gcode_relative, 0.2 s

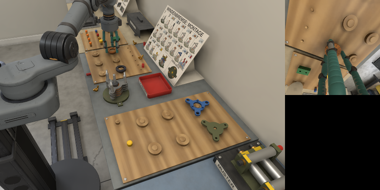R 485 470 882, 0 0 -100, -33 -94 0, 58. Base. Camera 247 -659 1549, 27 68 -68, 93 -36 1

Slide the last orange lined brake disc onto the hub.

G91 G1 X-0.5 Y0.0 Z0.0 A0.0 B0.0 C0.0 S48.4
